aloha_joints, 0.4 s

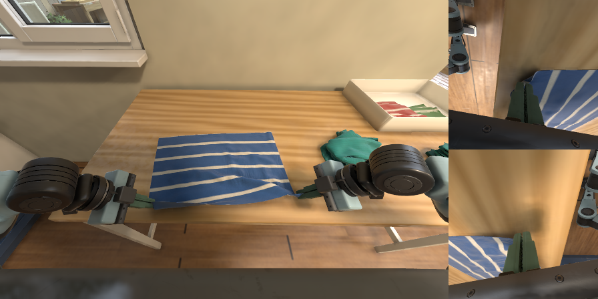R joints 114 75 -97 136 83 -56 -34, 389 -227 830, 16 41 -90, -98 -4 -19, 2. L joints 99 75 -82 143 75 -60 -23, 363 212 830, 18 -40 -90, 98 3 18, 2. Torso joints 351. Base. Head 0 50. Camera 210 0 1247, 64 0 -77, 0 -100 0
[1.724, 1.313, -1.426, 2.488, 1.314, -1.054, -0.397, 0.02, 1.991, 1.311, -1.691, 2.372, 1.448, -0.977, -0.596, 0.02, 0.351, 0.000, 0.000, 0.000, 0.000, 0.874]

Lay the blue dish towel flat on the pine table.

[1.724, 1.317, -1.425, 2.488, 1.322, -1.054, -0.403, 0.23, 1.992, 1.315, -1.689, 2.375, 1.454, -0.980, -0.597, 0.23, 0.351, 0.000, 0.000, 0.000, 0.000, 0.872]
